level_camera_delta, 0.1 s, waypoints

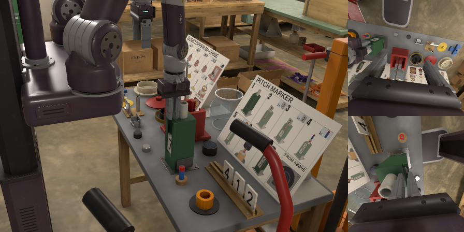R 14 538 1023, -1 100 -1, -91 -1 -41, 13. L -101 342 1196, 0 100 0, -38 0 92, 94. Base. Camera 743, 2 47 88, 100 -4 0

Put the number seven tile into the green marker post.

R500485495500500500501 L501500500500500500500 B500500500
